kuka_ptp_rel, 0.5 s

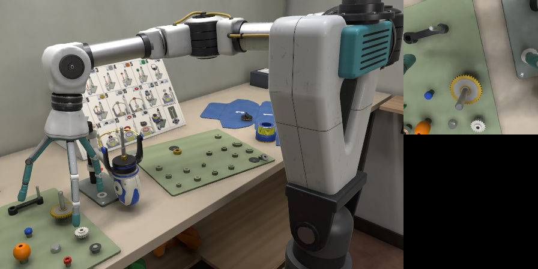R joints 91 -6 -94 72 -88 76 34, 457 271 49, -4 17 -98, -73 -67 -9, 175, tips 0 -96 200, 83 48 200, -83 48 200. Torso joints 300. Camera -204 550 486, 63 -67 -39, -73 -69 1

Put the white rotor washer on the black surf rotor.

PTP_REL {A1 -0.73, A2 0.07, A3 -0.56, A4 -0.19, A5 -0.49, A6 -0.68, A7 -0.22}
